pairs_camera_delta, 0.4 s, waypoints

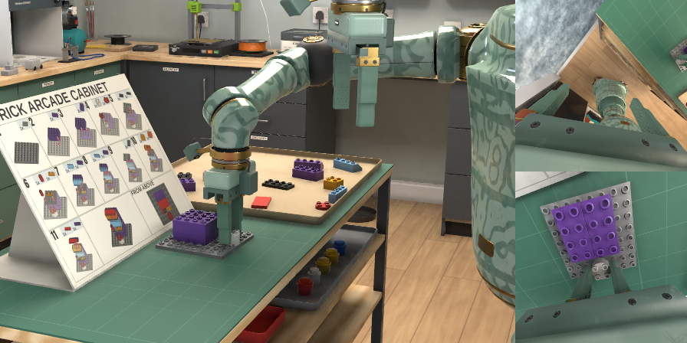R -47 107 1477, -1 97 25, 41 -23 88, 30. L 120 -81 1086, -1 97 25, -15 -25 96, 110. Base. Camera 499, 1 -97 -25

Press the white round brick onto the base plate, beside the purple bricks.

R: position x=+0 y=+1 z=+1 rotation rx=+0.0 ry=-0.2 rz=+0.1 grip=+15 | L: position x=-1 y=+0 z=+0 rotation rx=+0.0 ry=-0.1 rz=+0.0 | base forward=+0 left=+0 turn_left=+0.0
